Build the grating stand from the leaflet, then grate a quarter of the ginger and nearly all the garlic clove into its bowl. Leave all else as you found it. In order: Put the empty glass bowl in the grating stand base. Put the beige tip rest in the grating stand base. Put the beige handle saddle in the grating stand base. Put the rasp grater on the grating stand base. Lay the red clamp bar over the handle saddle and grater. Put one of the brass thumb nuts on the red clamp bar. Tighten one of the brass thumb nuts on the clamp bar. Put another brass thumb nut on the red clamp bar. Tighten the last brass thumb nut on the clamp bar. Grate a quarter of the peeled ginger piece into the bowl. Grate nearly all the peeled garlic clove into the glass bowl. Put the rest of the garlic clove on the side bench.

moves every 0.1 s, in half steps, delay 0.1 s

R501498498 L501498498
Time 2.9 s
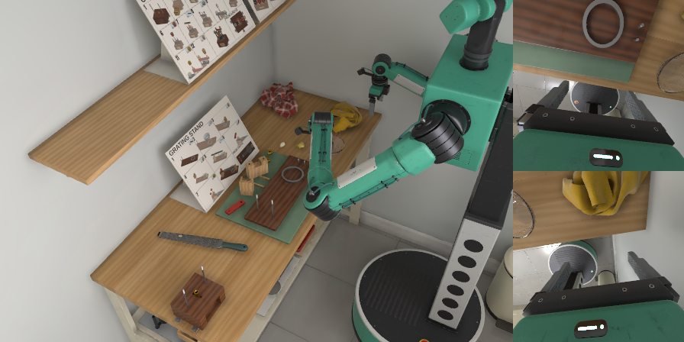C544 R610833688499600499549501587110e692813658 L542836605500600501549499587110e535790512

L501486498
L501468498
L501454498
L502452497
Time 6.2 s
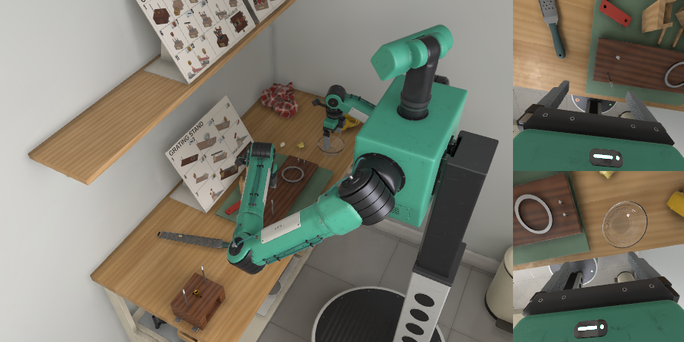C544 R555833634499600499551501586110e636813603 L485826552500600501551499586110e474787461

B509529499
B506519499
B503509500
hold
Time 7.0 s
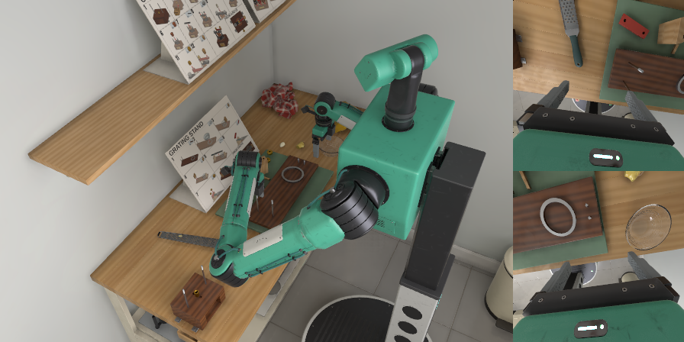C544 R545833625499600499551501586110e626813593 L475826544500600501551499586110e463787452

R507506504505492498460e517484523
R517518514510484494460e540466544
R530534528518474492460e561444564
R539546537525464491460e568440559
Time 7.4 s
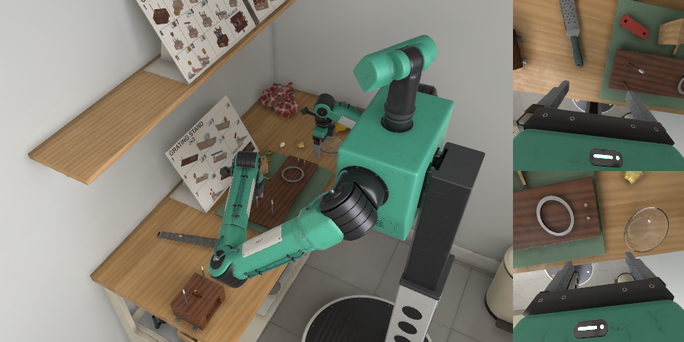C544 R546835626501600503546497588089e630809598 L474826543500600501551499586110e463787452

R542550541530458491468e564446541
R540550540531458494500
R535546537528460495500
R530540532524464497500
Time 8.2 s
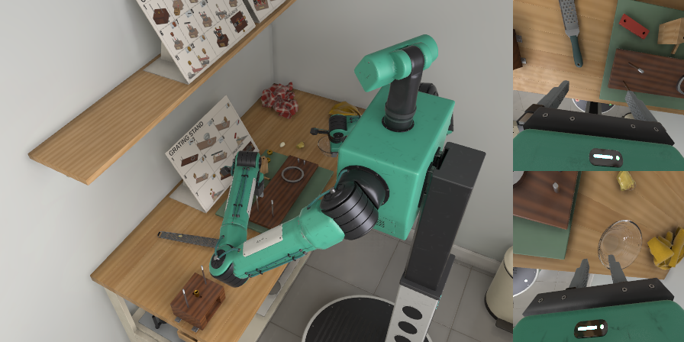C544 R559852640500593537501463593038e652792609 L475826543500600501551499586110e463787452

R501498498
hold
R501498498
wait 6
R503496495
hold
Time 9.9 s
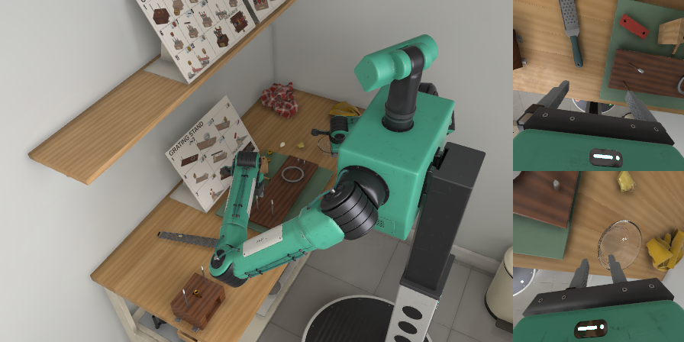C544 R559853641499592538500462592038e652792609 L475826543500600501551499586110e463787452

R499540515
R500540516
R501534512
R501524507500500500500
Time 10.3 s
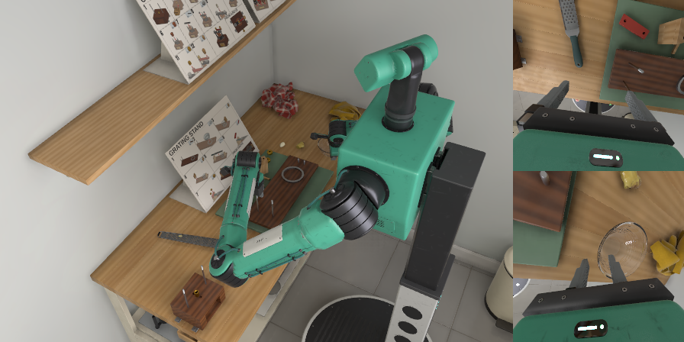C544 R559861644499592539500461592038e651794608 L475826543500600501551499586110e463787452

R501510503
R502502501
hold
R501498498500500500462
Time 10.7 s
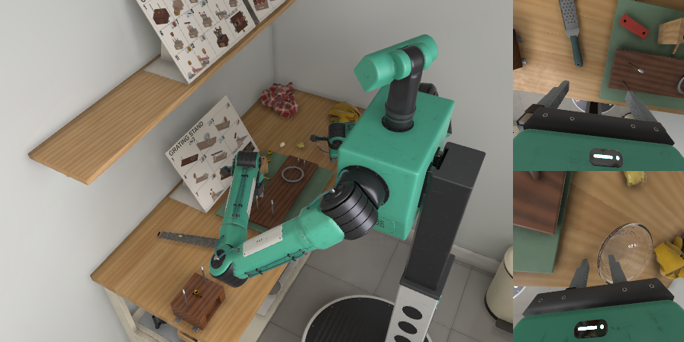C544 R559864645499592539500461592038e650795607 L475826543500600501551499586110e463787452

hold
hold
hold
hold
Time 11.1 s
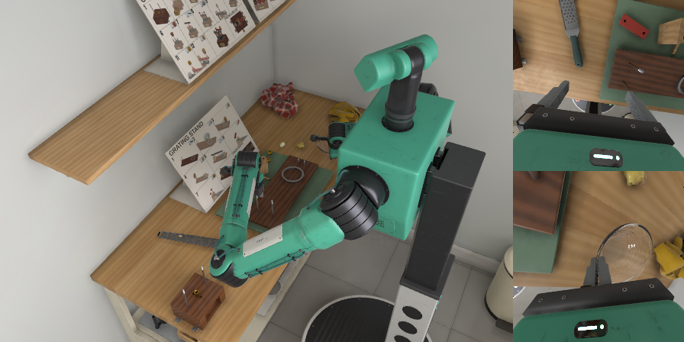C544 R559864645499592539500461592004e650795607 L475826543500600501551499586110e463787452

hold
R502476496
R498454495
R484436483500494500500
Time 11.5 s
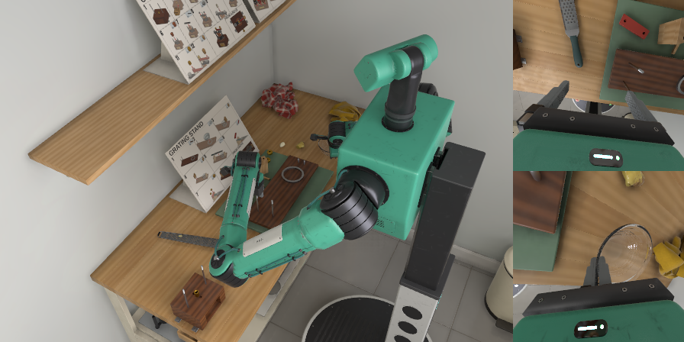C544 R559861645499592539500461592004e650794608 L475826543500600501551499586110e463787452

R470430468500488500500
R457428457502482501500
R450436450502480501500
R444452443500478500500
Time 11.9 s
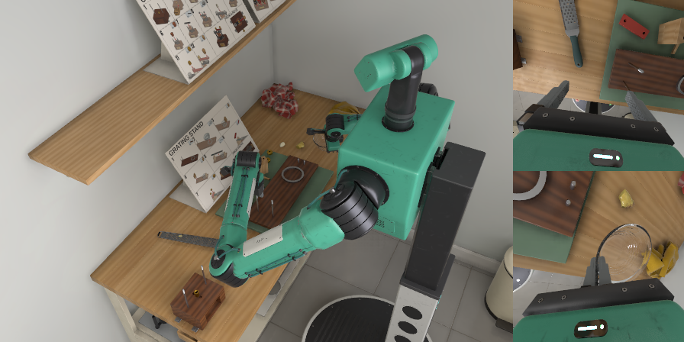C544 R552847639495592539491461592003e649792611 L475826543500600501551499586110e463787452

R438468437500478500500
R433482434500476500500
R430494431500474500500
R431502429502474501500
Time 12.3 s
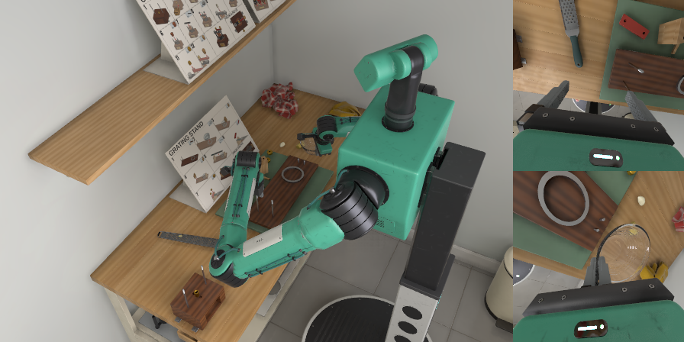C544 R539842626489592537475461589003e640796612 L475826543500600501551499586110e463787452

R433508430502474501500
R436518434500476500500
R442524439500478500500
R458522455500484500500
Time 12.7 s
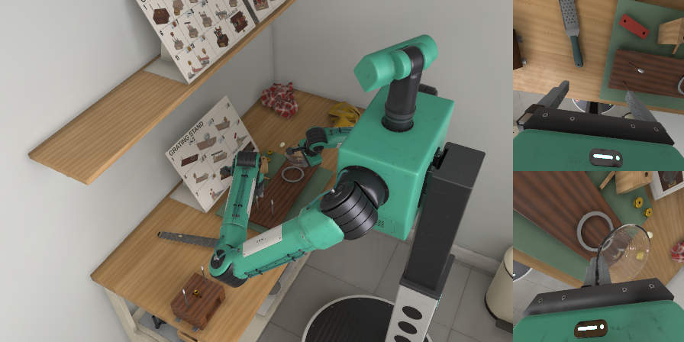C544 R525845612483592535459461583003e627803609 L475826543500600501551499586110e463787452

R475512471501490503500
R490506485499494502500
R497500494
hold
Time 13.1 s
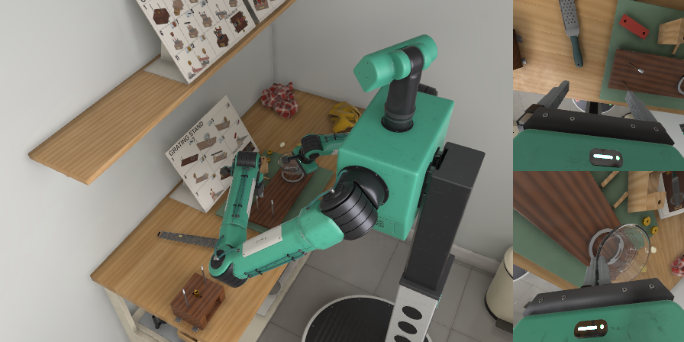C544 R520848607480592533454461580003e622806607 L475826543500600501551499586110e463787452

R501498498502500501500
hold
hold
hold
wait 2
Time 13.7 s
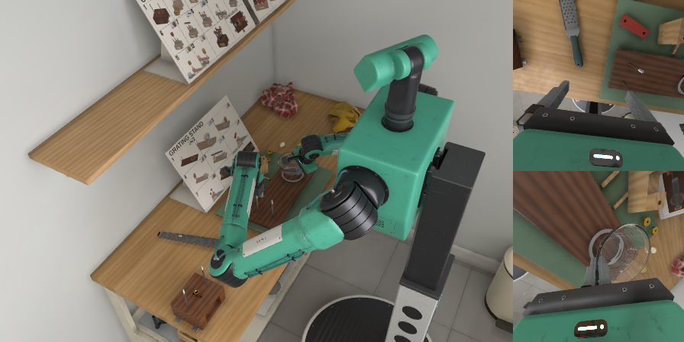C544 R519848607480592533454461580003e622806607 L475826543500600501551499586110e463787452

R499508497
R500518496503500499500
R502522496504500500500
R501520498504500500500
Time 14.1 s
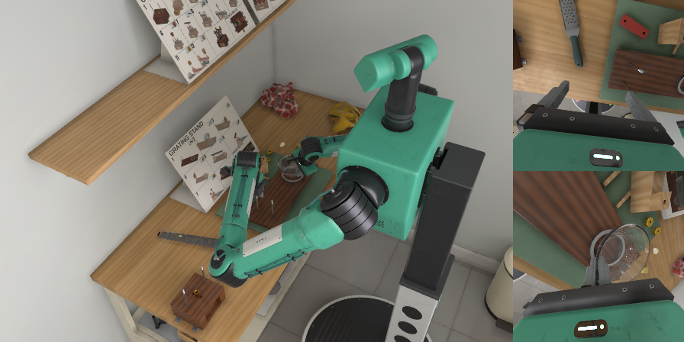C544 R519851606480592534453460579003e622807606 L475826543500600501551499586110e463787452

R501522498
R501520498503500499500
R501512498
hold
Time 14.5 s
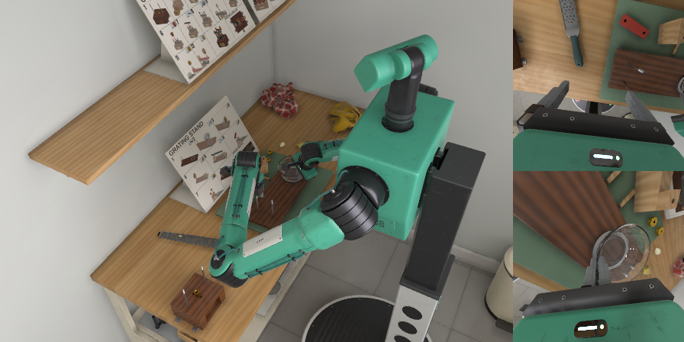C544 R519855606480591537454458578003e622807605 L475826543500600501551499586110e463787452

hold
R503494499
R503480499
R500468500
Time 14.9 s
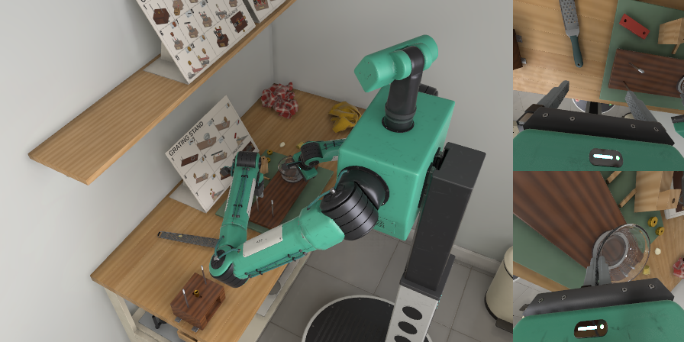C544 R519854606480591536453459578003e622807605 L474826543500600501551499586110e463787452

R501466498
R502474496
R501482498
hold
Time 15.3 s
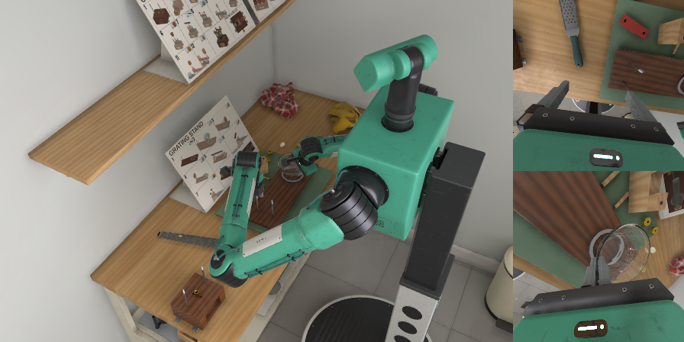C544 R519849606481591536453459578003e621807606 L475826543500600501551499586110e463787452

R500494500
hold
hold
R502496496502500501500
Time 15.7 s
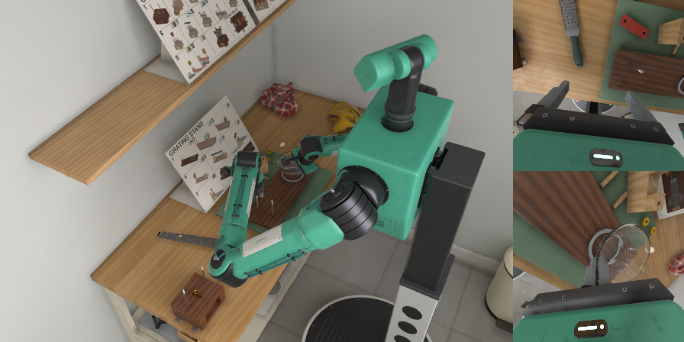C544 R519848607481591536453459578003e621807606 L475826543500600501551499586110e463787452

hold
hold
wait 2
R501502498500500504500
R502506501500500509500
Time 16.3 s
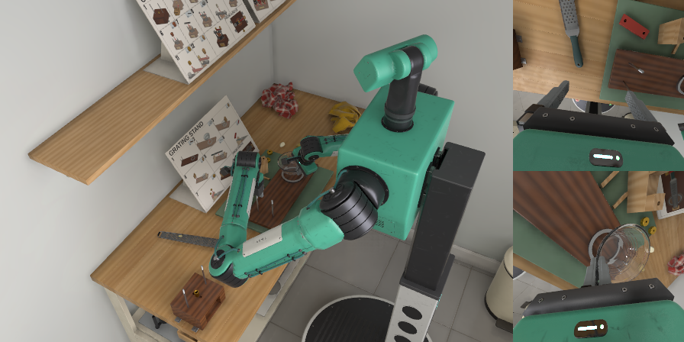C544 R519848606480591536453459578003e621807606 L475826543500600501551499586110e463787452

R503512499
R503516499
R502520496
R501520498
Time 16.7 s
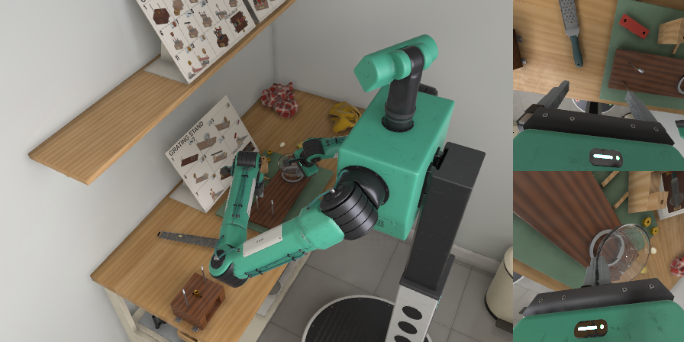C544 R519852607477591536455458579003e624806606 L475826543500600501551499586110e463787452

R499518497
R501516498
R501510498
hold
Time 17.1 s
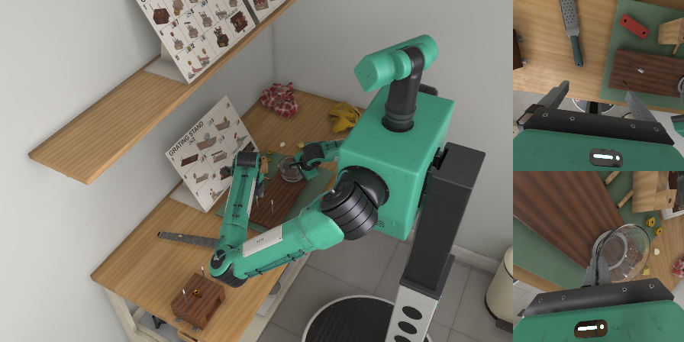C544 R519855607477590537455456578003e624807605 L475826543500600501551499586110e463787452

hold
R501492498
R501478498
R502466501
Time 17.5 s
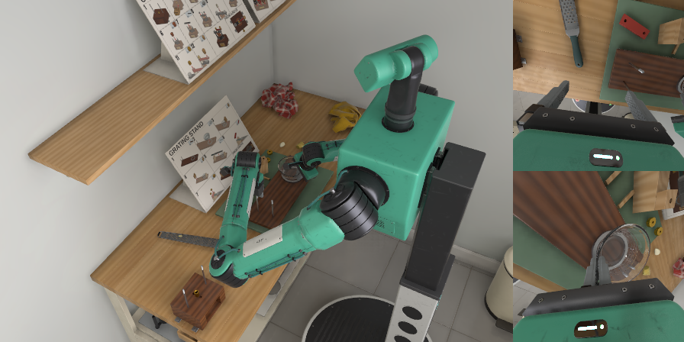C544 R519855606477590536455457578003e624807605 L475826543500600501551499586110e463787452

R503466499
R502474496
R500484496
hold
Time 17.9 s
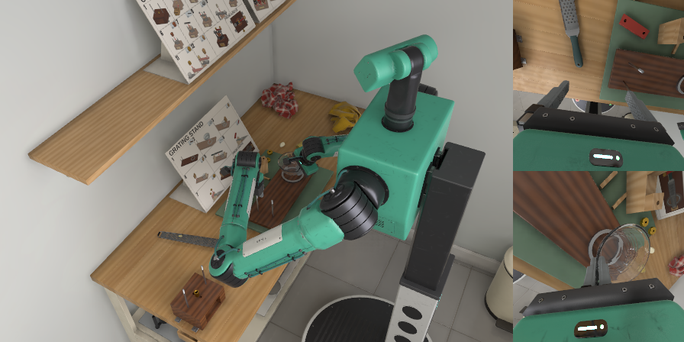C544 R519849607477591536455458579003e624806606 L475826543500600501551499586110e463787452

R501494498
hold
hold
hold
hold
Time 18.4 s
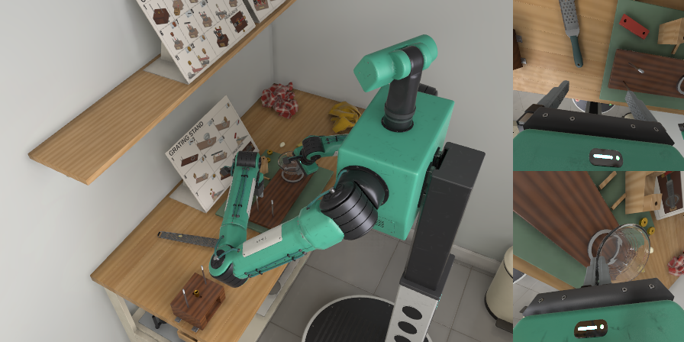C544 R519848607477591536455458579003e623806606 L475826543500600501551499586110e463787452

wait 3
R497502496499500502500
R494508494
R496512495
R499516497
R501518498
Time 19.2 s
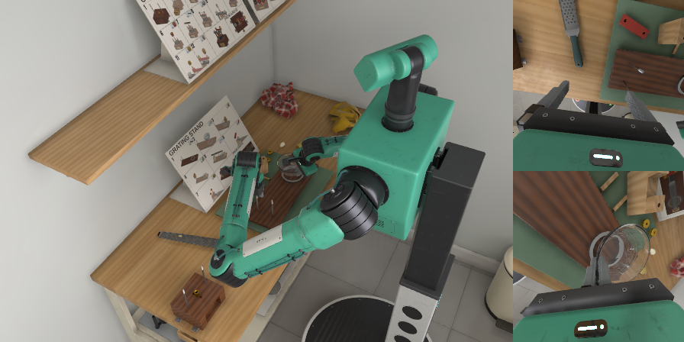C544 R518850606477591535455458579003e623807606 L475826543500600501551499586110e463787452

R503518499
R501518498
R501516498
R501510498
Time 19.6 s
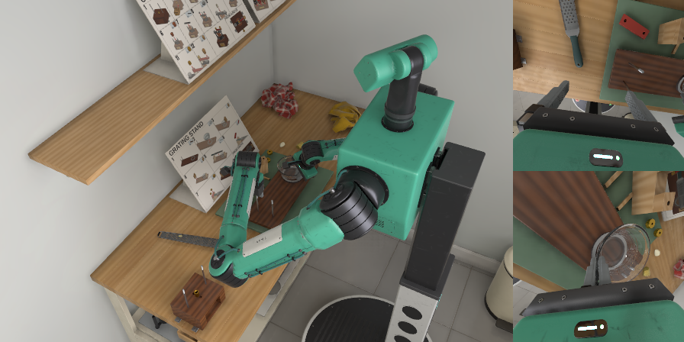C544 R518854606477591535455458579003e623807605 L475826543500600501551499586110e463787452

hold
hold
R500492500
R500478500
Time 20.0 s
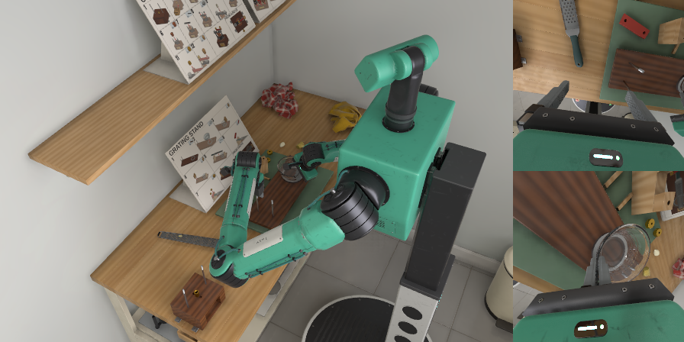C544 R518855606475590537456456578003e624807604 L475826543500600501551499586110e463787452

R500466500
R502466496
R502474496
R501484498
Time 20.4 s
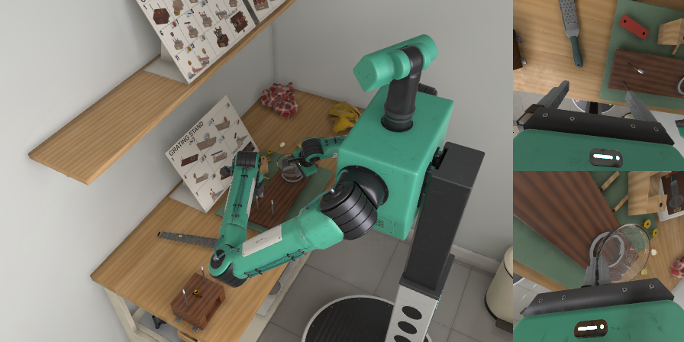C544 R518850606477591535455458579003e623807606 L474826543500600501551499586110e463787452

R501492498
hold
R501496498
hold
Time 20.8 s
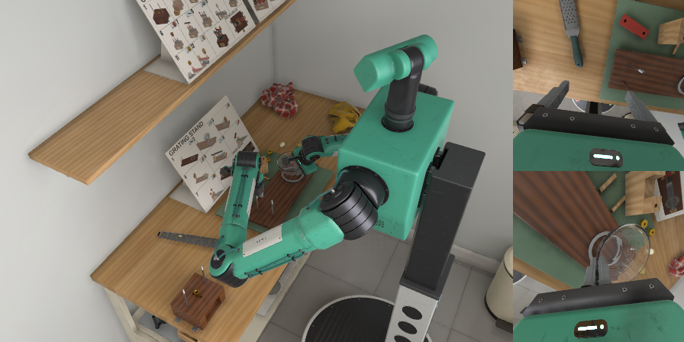C544 R518848606477591535455458579003e623806606 L475826543500600501551499586110e463787452

hold
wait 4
R503502499
R504508502
R504512502
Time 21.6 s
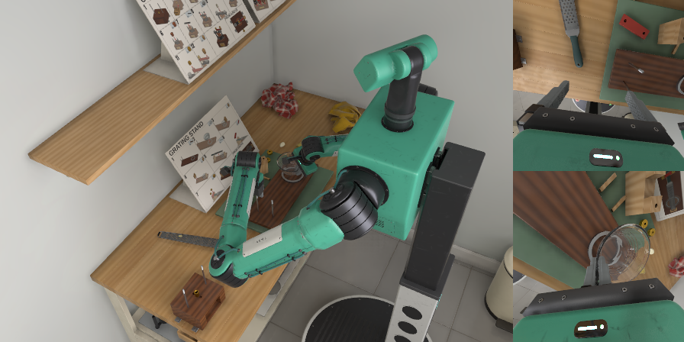C544 R519849607477591535455458579003e623806606 L475826543500600501551499586110e463787452

R503516499
R501518498
R501518498
R501516498
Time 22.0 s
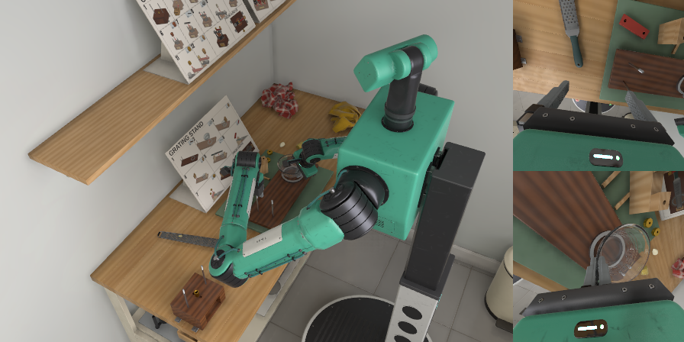C544 R519853607477591535455458579003e624807605 L475826543500600501551499586110e463787452

R501516498
R501510498
hold
hold
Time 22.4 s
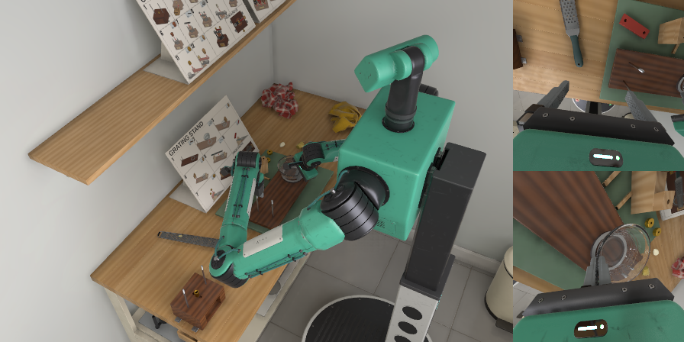C544 R519855607476590537456456578003e624807604 L475826543500600501551499586110e463787452

R501502498
R500500500495500497523
hold
hold
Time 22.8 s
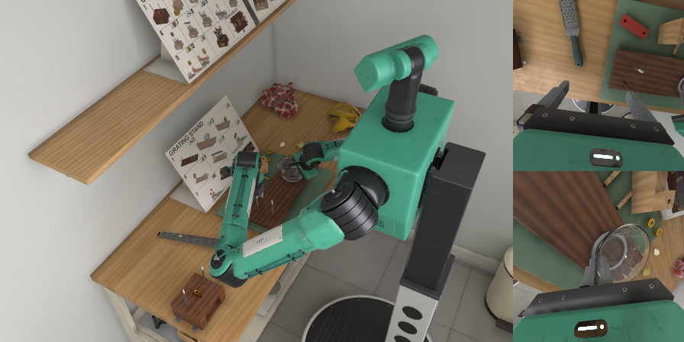C544 R519855607477590536456457579018e624807605 L475826543500600501551499586110e463787452

hold
R504496497
hold
hold
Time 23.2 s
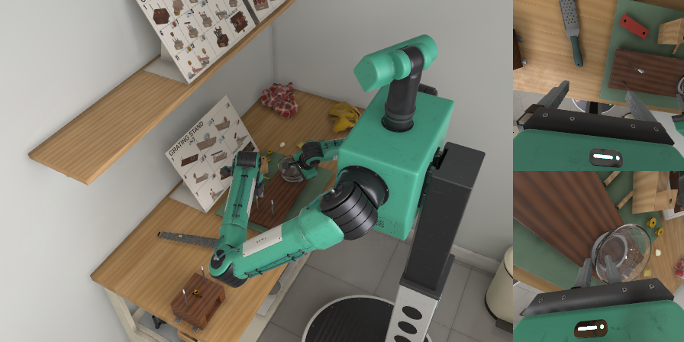C544 R519855607477591535455458579026e624807605 L475826543500600501551499586110e463787452

hold
R505482491 L506490476
R506464485500498500500 L512482448
R501444478498494499500 L518470416e480474428
R484432475496486495540 L521464393e473460406
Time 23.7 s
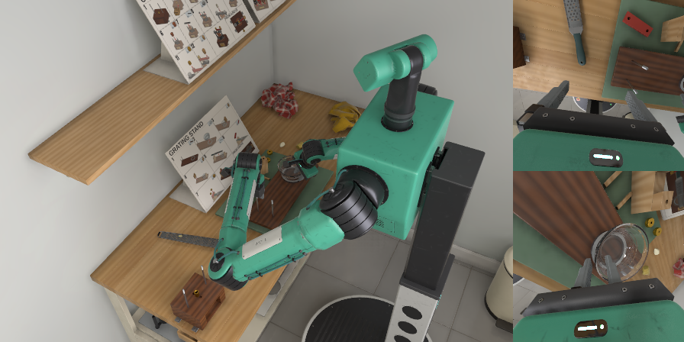C544 R519852606477591535455458579026e624807605 L476824539500600501551499586110e463787447

R445434480490472490540 L515464383e482462395
R409448483485460485540 L506470383
R390466489483454482540 L491476386
R385484490484450480540 L478484384
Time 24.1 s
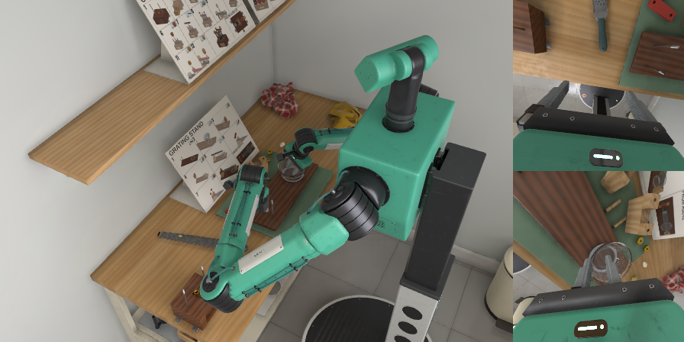C544 R512840602477594527442465573026e611806610 L479818519500600501551499586110e460780426

R385494490484448480532 L466492382
R388502490486448479500 L458496384
R391514491489450478500 L453500384
R396526494492454477500 L452502386498498499500
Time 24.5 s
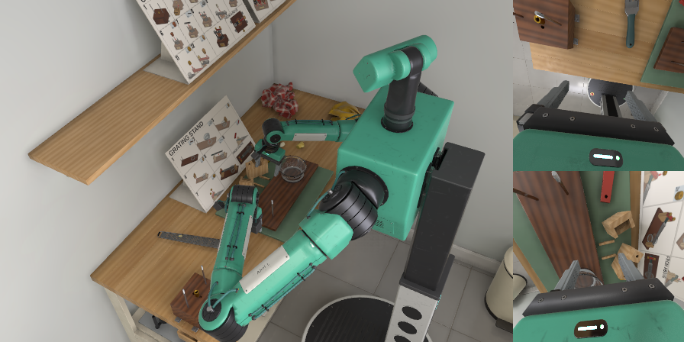C544 R487837600485599508415483549075e583801613 L473816495500600501551499586110e464769399

R422526497495464484500 L453508389
R451520499499476490500 L455512390
R479512500500488496500 L458518393500500500500
R496504500 L463520403
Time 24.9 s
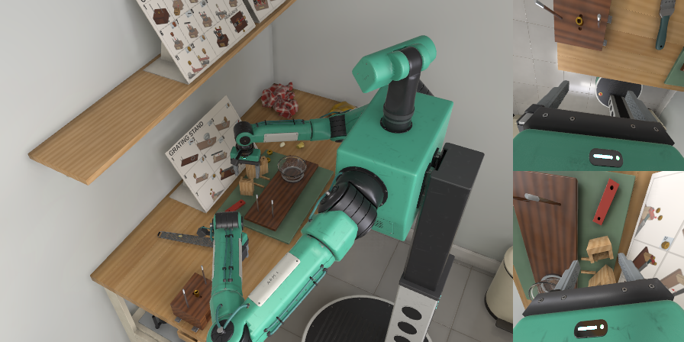C544 R467842598499600501402499520075e561794609 L461818468500600501550499586110e473751376

L473518428
L483512455
R501500503500500500500 L491506479
hold
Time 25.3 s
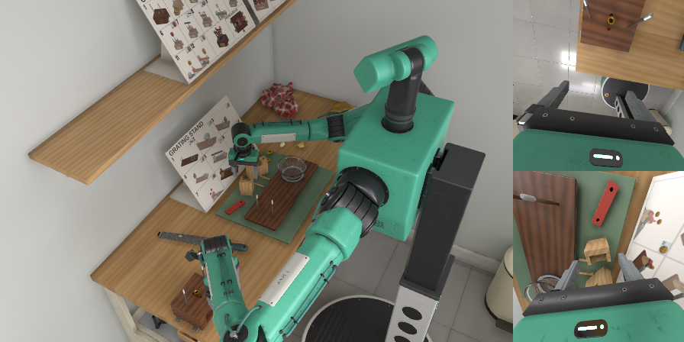C544 R466843598500600501402500518075e560793608 L454822452500600501551499586110e480739366

hold
hold
hold
hold
hold
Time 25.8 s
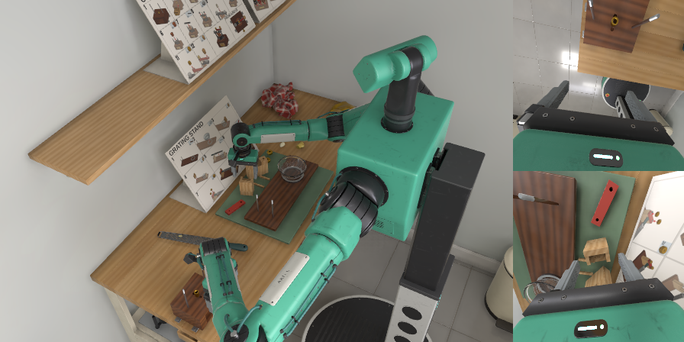C544 R466843598500600501402500518075e559793608 L454822451500600501550499586110e481738366

R504500505 L503498504
hold
L504496502
hold
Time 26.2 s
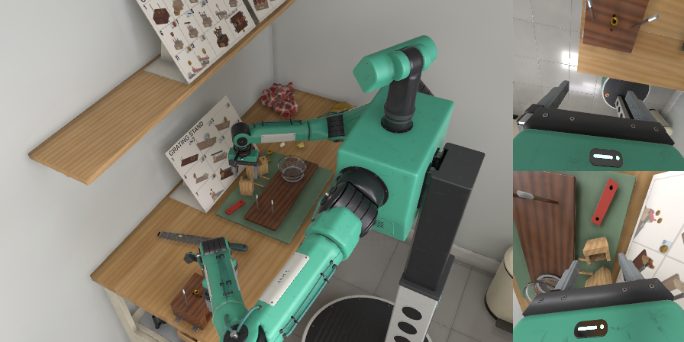C544 R466843599500600501402500518075e560793609 L454822451500600501550499586110e480739366

hold
R503514495497498501500
R502532492497496501500
R504546493
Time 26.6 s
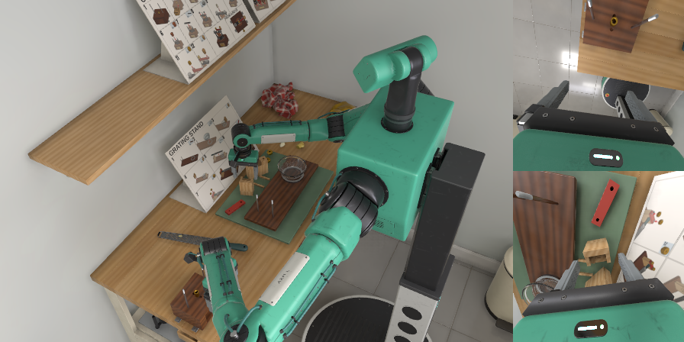C544 R466846598500600500402500517075e560794608 L454822451500600501550499586110e480738366

R504548497
R504542500
R503530499
R503514499
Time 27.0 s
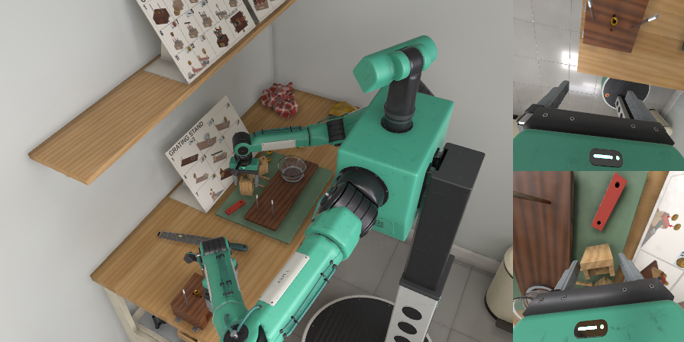C544 R466854598500600499401500517075e560796606 L454822451500600501550499586110e480738366

hold
hold
R504498502500500500460
R504498502500500500460
R502498501500500500460
